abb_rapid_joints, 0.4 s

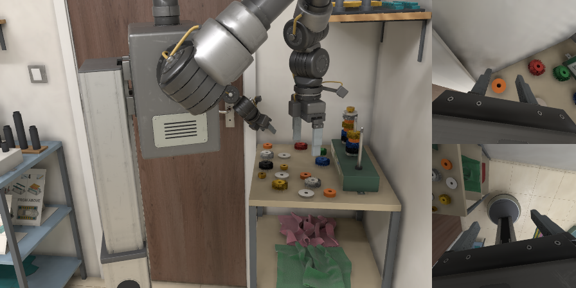R joints 134 0 -134 130 -32 12 -152, 377 -88 298, 0 0 -100, 0 -100 0, 110. L joints 43 75 -84 92 -6 -39 -68, 521 639 86, 64 38 -67, 52 -86 0, 53. Torso joints 884. Base. Camera -36 -998 670, 18 92 -35, 98 -20 -4
T_ROB_R: MoveAbsJ [134.1,0.3,-133.7,130.2,-32.3,12.3,-151.8], vmax, fine, tool0;
T_ROB_R: g_MoveTo 110.0;
T_ROB_L: MoveAbsJ [43.4,75.0,-83.7,91.8,-6.0,-39.3,-67.9], vmax, fine, tool0;
T_ROB_L: g_MoveTo 52.6;
Set_torso [884.3];
Set_base [0.0,0.0,0.0];

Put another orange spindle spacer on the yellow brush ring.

T_ROB_L: MoveAbsJ [42.4,74.2,-84.1,90.0,-4.5,-38.4,-68.3], vmax, fine, tool0;
